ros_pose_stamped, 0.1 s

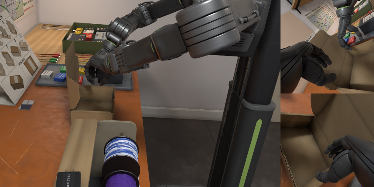R 450 -61 111, -6 -4 -100, 87 49 -7, 45, tips 12 11 104, 18 69 105, 3 68 106, -10 68 103, -23 69 92. L 443 113 186, 25 -33 -91, -52 75 -41, 21, tips 13 -23 104, 17 -56 105, 3 -57 105, -11 -56 102, -23 -57 91. Base. Camera 393 1016 563, -8 -90 -42, -99 5 9
right_pose: {position: {x: 0.4498, y: -0.0609, z: 0.1112}, orientation: {x: -0.502, y: -0.864, z: 0.030, w: 0.016}}
right_gripper: {position: 0.0447}
right_thumb: {thumb_x: 0.0123, thumb_y: 0.0114, thumb_z: 0.1042}
right_index: {index_x: 0.0178, index_y: 0.0690, index_z: 0.1054}
right_middle: {middle_x: 0.0032, middle_y: 0.0685, middle_z: 0.1056}
right_ring: {ring_x: -0.0103, ring_y: 0.0679, ring_z: 0.1026}
right_little: {little_x: -0.0232, little_y: 0.0693, little_z: 0.0918}
left_pose: {position: {x: 0.4426, y: 0.1133, z: 0.1861}, orientation: {x: -0.295, y: 0.932, z: -0.197, w: 0.069}}
left_gripper: {position: 0.0214}
left_thumb: {thumb_x: 0.0127, thumb_y: -0.0226, thumb_z: 0.1041}
left_index: {index_x: 0.0174, index_y: -0.0563, index_z: 0.1051}
left_middle: {middle_x: 0.0033, middle_y: -0.0569, middle_z: 0.1049}
left_ring: {ring_x: -0.0106, ring_y: -0.0558, ring_z: 0.1025}
left_little: {little_x: -0.0227, little_y: -0.0575, little_z: 0.0914}
base: {forward: 0.0000, left: 0.0000, turn_left: 0.000}

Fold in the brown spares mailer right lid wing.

right_pose: {position: {x: 0.4457, y: -0.1097, z: 0.1356}, orientation: {x: -0.421, y: -0.907, z: -0.028, w: -0.021}}
right_gripper: {position: 0.0445}
right_index: {index_x: 0.0178, index_y: 0.0680, index_z: 0.1054}
right_middle: {middle_x: 0.0032, middle_y: 0.0686, middle_z: 0.1053}
right_ring: {ring_x: -0.0103, ring_y: 0.0681, ring_z: 0.1026}
right_little: {little_x: -0.0233, little_y: 0.0695, little_z: 0.0918}
left_pose: {position: {x: 0.4354, y: 0.0911, z: 0.1798}, orientation: {x: -0.397, y: 0.906, z: -0.138, w: 0.056}}
left_gripper: {position: 0.0091}
left_thumb: {thumb_x: 0.0137, thumb_y: -0.0346, thumb_z: 0.1011}
left_index: {index_x: 0.0174, index_y: -0.0503, index_z: 0.1031}
left_middle: {middle_x: 0.0033, middle_y: -0.0549, middle_z: 0.1039}
left_ring: {ring_x: -0.0107, ring_y: -0.0560, ring_z: 0.1025}
left_little: {little_x: -0.0227, little_y: -0.0573, little_z: 0.0914}
base: {forward: 0.0002, left: 0.0000, turn_left: 0.000}
